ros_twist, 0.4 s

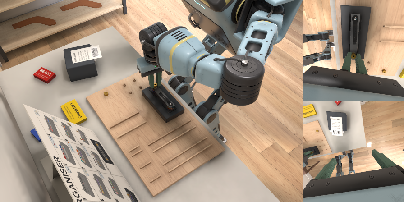R 438 -249 339, 0 0 -100, 0 -100 0, 110. L 417 128 78, 1 0 -100, 98 -18 1, 15. Base. Camera 800 732 860, -33 -54 -78, -84 55 -3

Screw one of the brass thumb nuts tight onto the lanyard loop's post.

right_twist: {linear: {x: 0.000, y: 0.000, z: 0.000}, angular: {x: 0.00, y: 0.00, z: 0.00}}
right_gripper: {position: 0.110}
left_twist: {linear: {x: 0.001, y: 0.000, z: -0.002}, angular: {x: 0.00, y: 0.00, z: -0.52}}
left_gripper: {position: 0.000}
cmd_vel: {linear: {x: 0.000, y: 0.000}, angular: {z: 0.000}}
